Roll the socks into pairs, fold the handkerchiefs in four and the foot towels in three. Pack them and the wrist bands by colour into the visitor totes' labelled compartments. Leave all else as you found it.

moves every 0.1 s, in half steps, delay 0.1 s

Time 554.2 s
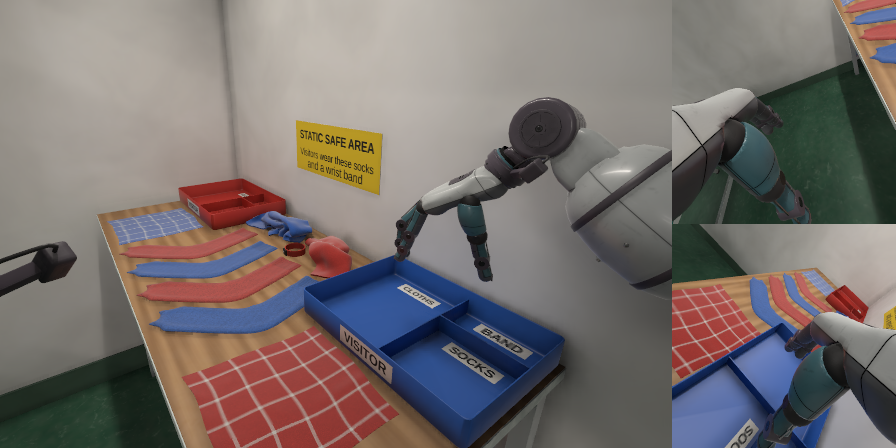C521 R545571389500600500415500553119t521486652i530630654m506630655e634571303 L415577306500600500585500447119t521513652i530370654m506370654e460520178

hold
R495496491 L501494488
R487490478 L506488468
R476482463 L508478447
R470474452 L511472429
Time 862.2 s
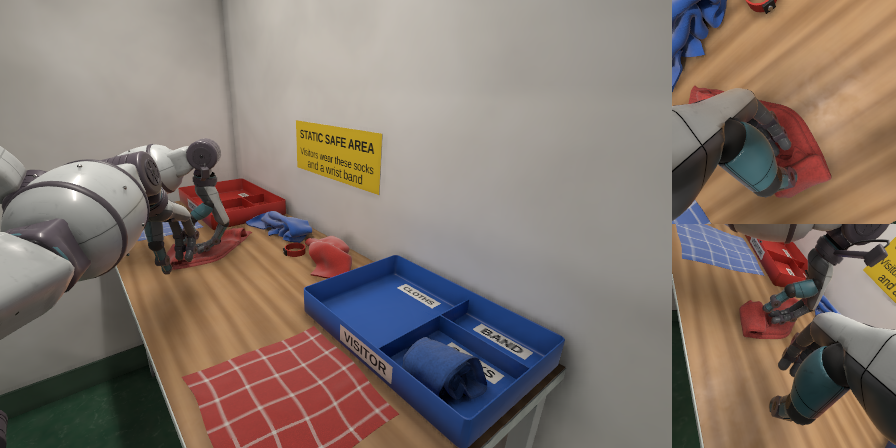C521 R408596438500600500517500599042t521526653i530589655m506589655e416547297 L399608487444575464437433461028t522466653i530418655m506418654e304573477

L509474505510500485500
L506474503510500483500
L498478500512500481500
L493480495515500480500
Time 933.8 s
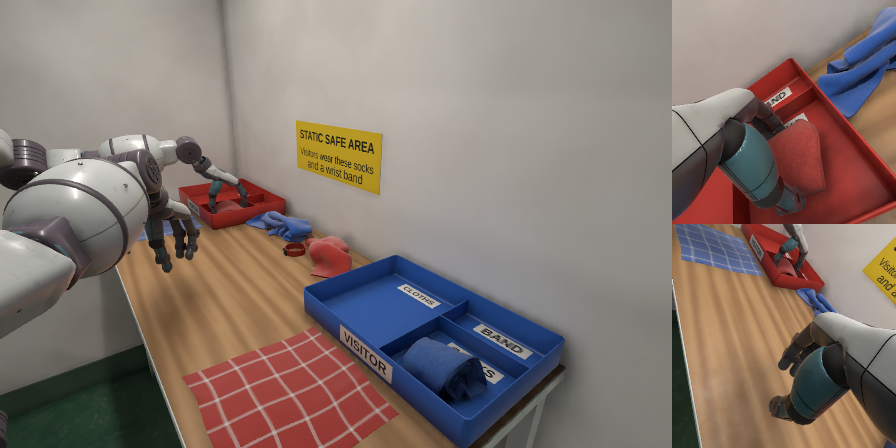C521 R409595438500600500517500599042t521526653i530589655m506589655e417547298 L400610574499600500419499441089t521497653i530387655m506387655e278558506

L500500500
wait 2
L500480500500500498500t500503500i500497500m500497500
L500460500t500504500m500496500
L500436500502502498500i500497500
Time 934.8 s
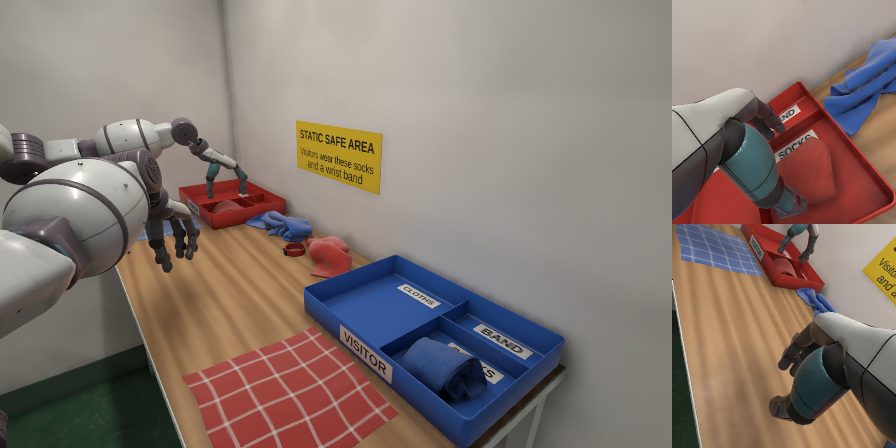C521 R409595438500600500517500599042t521526653i530589655m506589655e417547298 L400590572500600501416501446097t521501653i530384655m506384655e275553510

L503458490498510500500
L502480496
hold
hold
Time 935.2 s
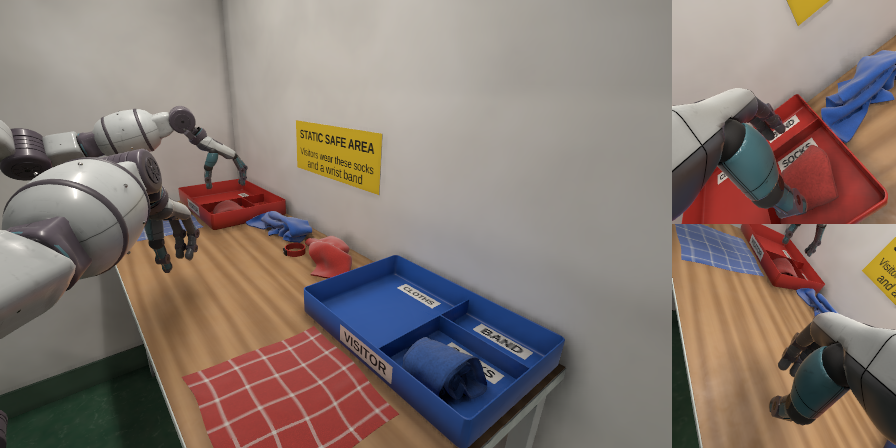C521 R409595438500600500517500599042t521526653i530589655m506589655e417547298 L401585571501600500413501450097t521501653i530384655m506384655e276552512

hold
hold
hold
L512498487502508498500t500496500i500503500m500503500
L523494473502516498500m500501500
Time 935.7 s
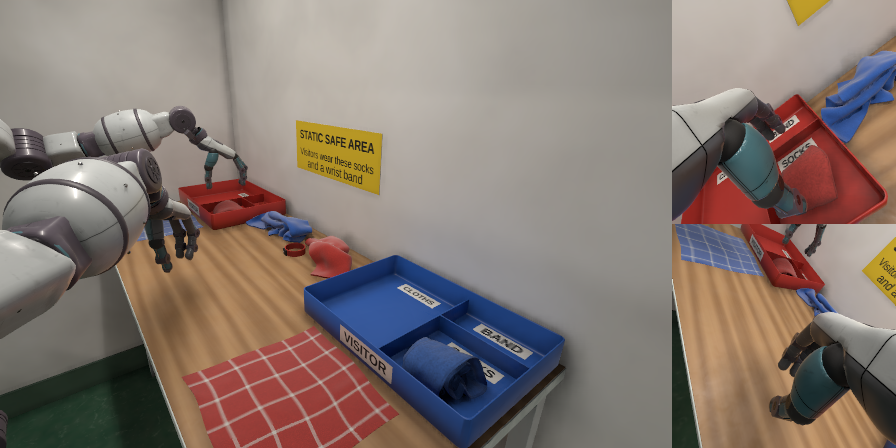C521 R409595438500600500517500599042t521526653i530589655m506589655e417547298 L401585570501600501412501452096t521500653i530384655m506384655e276552512

L536490456504522497500t501487501i500508501m500504500
L542486449507526495500t500499500i500501500m500502500
L547488441507530495500
L547486441507532495500
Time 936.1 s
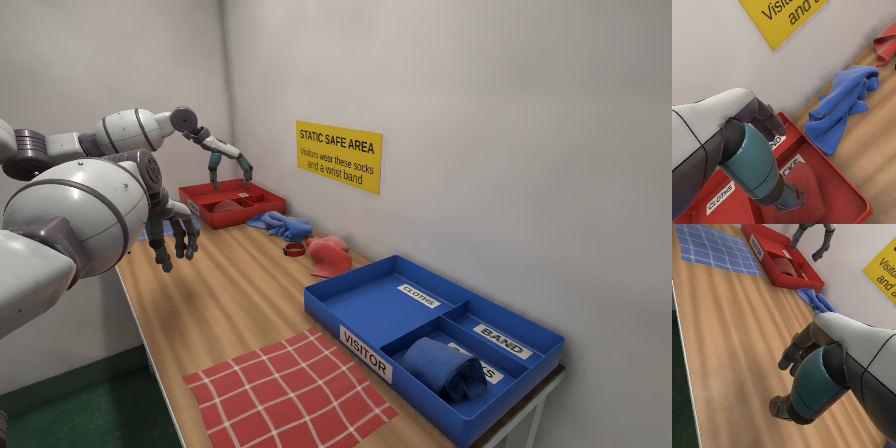C521 R409595438500600500517500599042t521526653i530589655m506589655e417547298 L410582560504600505405505469087t522495653i530388655m506387655e279552511

L550486440505532495500
L550488440505532495500
L551490442507532495500
L552496440507532495500
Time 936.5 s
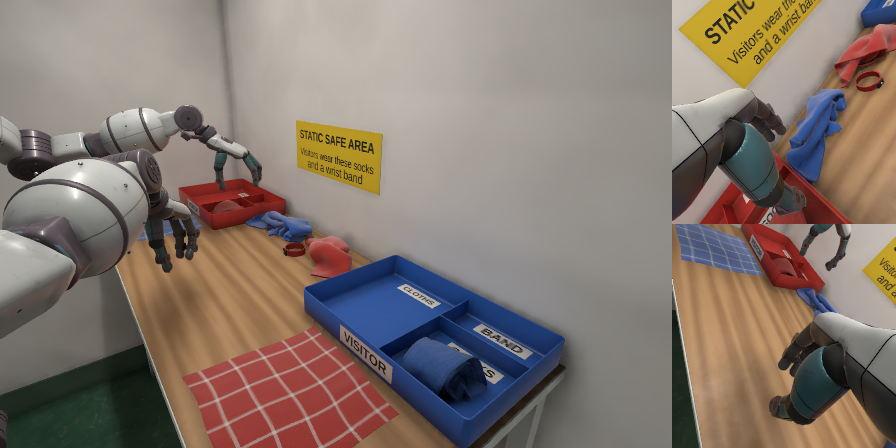C521 R409595438500600500517500599042t521526653i530589655m506589655e417547298 L420580548509599508401510492090t521497653i530387655m506387655e284552510

L554502438506532497500
L554506440508532497500
L558508441508532497500
L556514438508532497500
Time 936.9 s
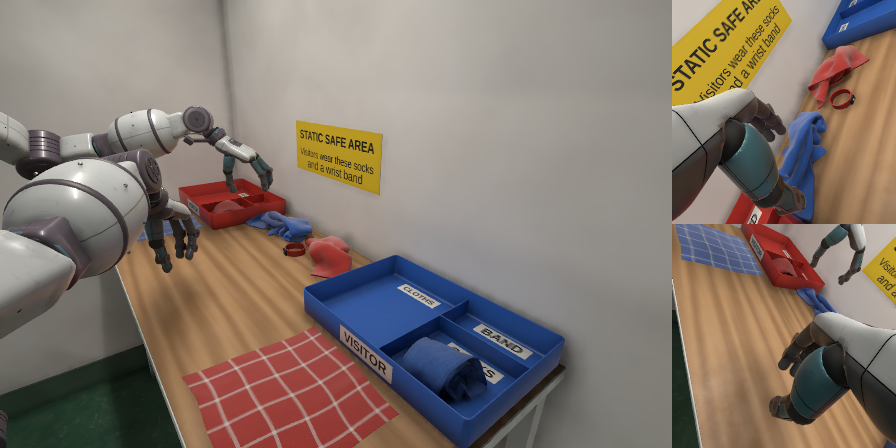C521 R409595438500600500517500599042t521526653i530589655m506589655e417547298 L432581535514598512402512516090t521497653i530387655m506387655e293552508

L558514439510532499500
L558512439510532499500
L558512439508532497500
L556514440508530497500
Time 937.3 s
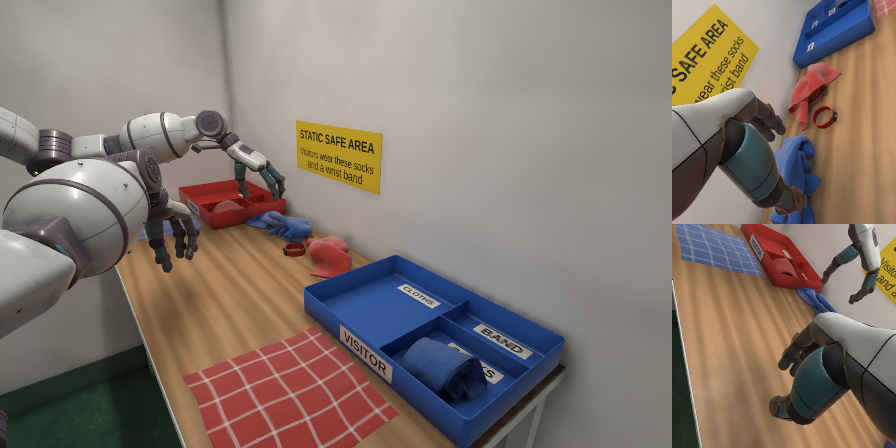C521 R409595438500600500517500599042t521526653i530589655m506589655e417547298 L444583522518597515409511539090t521497653i530387655m506387655e304551504

L556514440510530499500
L556510440510530499500
L551510444508528499500
L544512453506526499500
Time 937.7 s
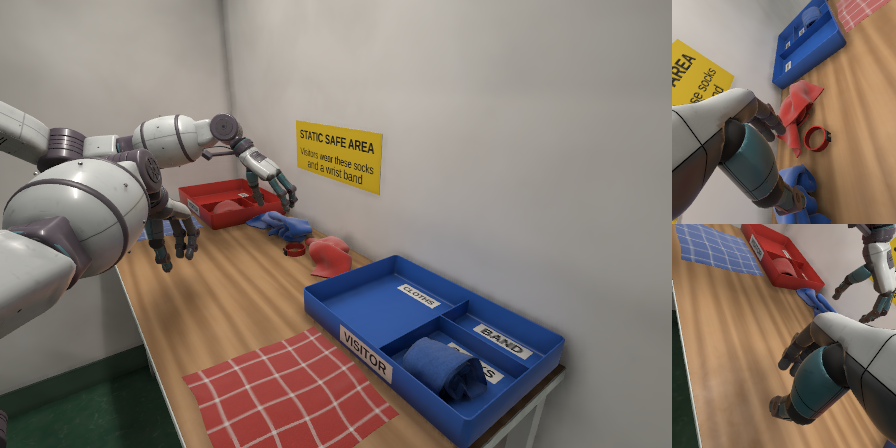C521 R409595438500600500517500599042t521526653i530589655m506589655e417547298 L456586510522596518419508558090t521497653i530387655m506387655e315549500

L535508464506520499500
L525504475504514498500
L512502485502508498500
L503502494
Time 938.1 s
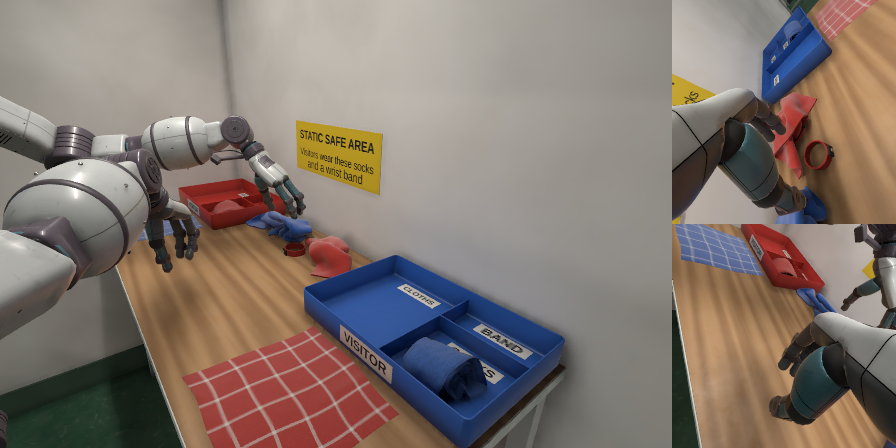C521 R409595438500600500517500599042t521526653i530589655m506589655e417547298 L461587504525595518426506567090t521497653i530387655m506387655e321548497

hold
L500500500
L502502500t500498500i500502500m500502500
L504510497500502500500t500499500i500501500m500500499
L509520491502504500500t500492500i500505500m500502499
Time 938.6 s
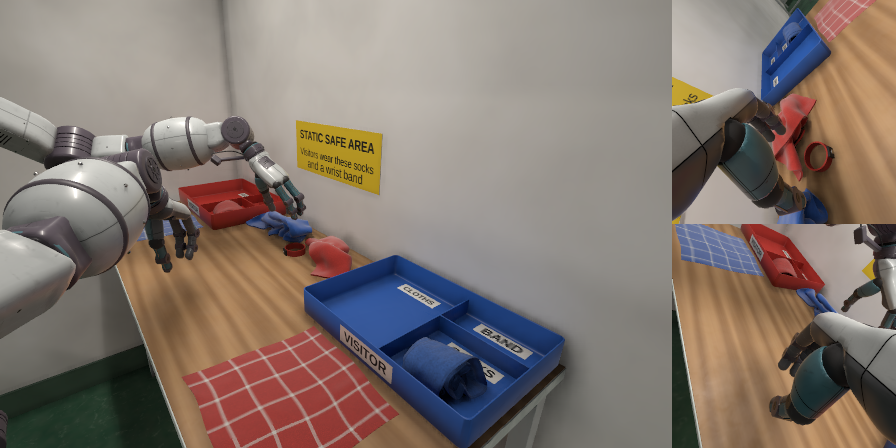C521 R409595438500600500517500599042t521526653i530589655m506589655e417547298 L462588504525595518427506568088t521496653i530388655m506388655e322548497

L514532486502504500500t500499500i500501500m500501500
L516540484504506498500t500497500i500502500m500502500
L518544482504508498500t500501500m500502500
L518546482504508498500
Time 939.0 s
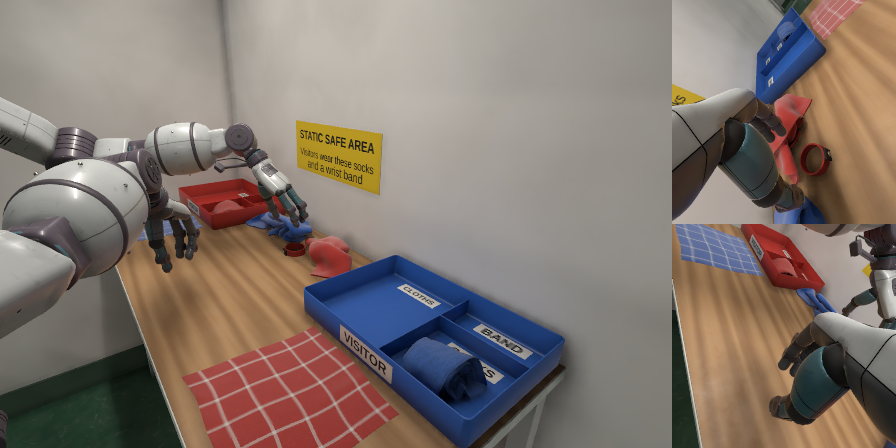C521 R409595438500600500517500599042t521526653i530589655m506589655e417547298 L464595501526595519430505571082t521492653i530390655m506390654e325549493

L518546484504506500500
L516548488504506500500
L513544492
L508540497
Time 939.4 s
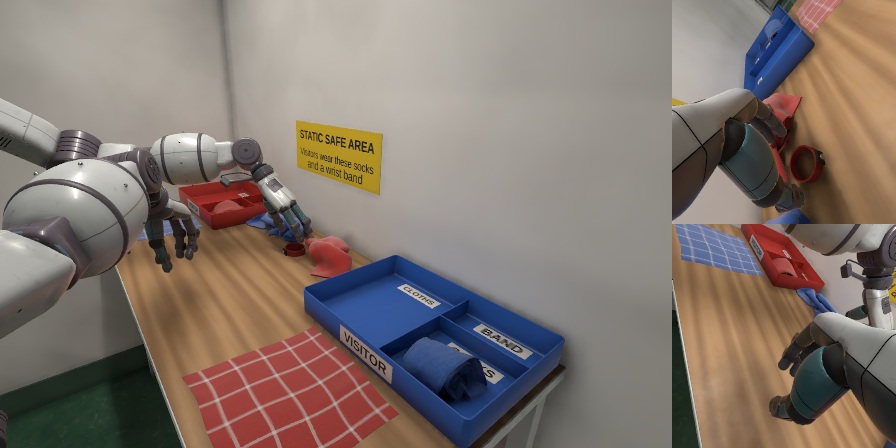C521 R409595438500600500517500599042t521526653i530589655m506589655e417547298 L468605498527594520433503574082t521493653i530391655m506391654e330550488

L506532499
L504522500
L502512500
hold
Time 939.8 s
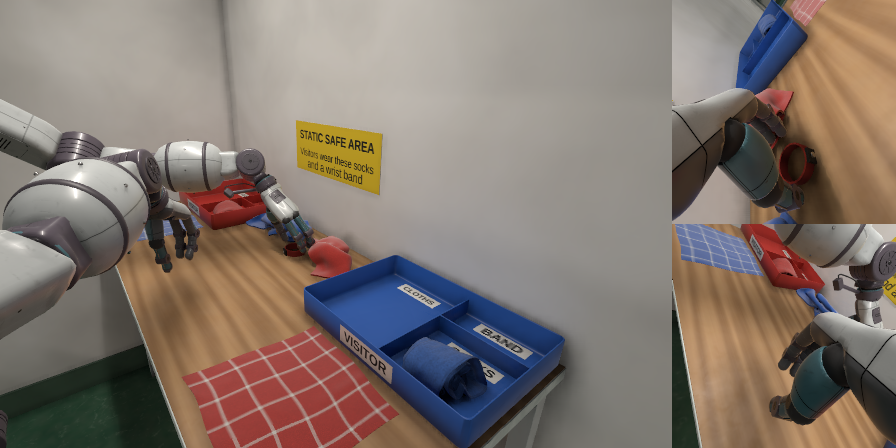C521 R409595438500600500517500599042t521526653i530589655m506589655e417547298 L469611498527594520433504574082t521493653i530391655m506391654e331550486

hold
hold
L500502500
L500506502
L500510502
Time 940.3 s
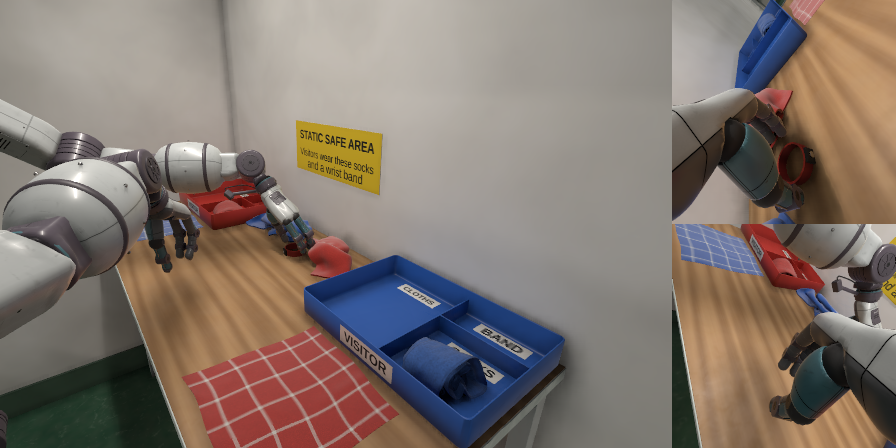C521 R409595438500600500517500599042t521526653i530589655m506589655e417547298 L470611498527594520433504574082t521493653i530391655m506391654e331551486

L500512500
L500512500500502500500
L500510500
L500508500
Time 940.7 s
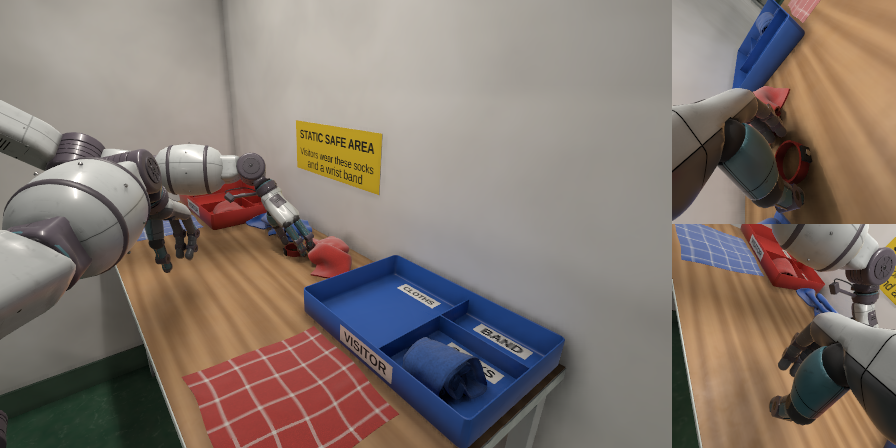C521 R409595438500600500517500599042t521526653i530589655m506589655e417547298 L469614498527594520434504575082t521493653i530391655m506391654e332551485

L500508500
hold
hold
hold
